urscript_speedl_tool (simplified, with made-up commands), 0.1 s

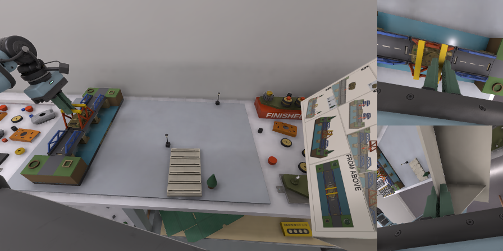R 461 147 229, -48 86 18, 81 51 -29, 3. L -419 401 465, 22 97 -2, -7 0 -100, 8. Base. Head 15 46. Camera 1403, 0 72 69, 100 0 0

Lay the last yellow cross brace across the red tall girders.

right: speedl(in_tool([0.000, 0.000, 0.000, 0.00, 0.00, 0.00]), a=5)
right: rq_move(247)
left: speedl(in_tool([-0.005, 0.000, 0.025, 0.00, 0.00, 0.00]), a=5)
left: rq_move(241)
set_base([0.000, 0.000, 0.00])
set_head([0.00, 0.00])
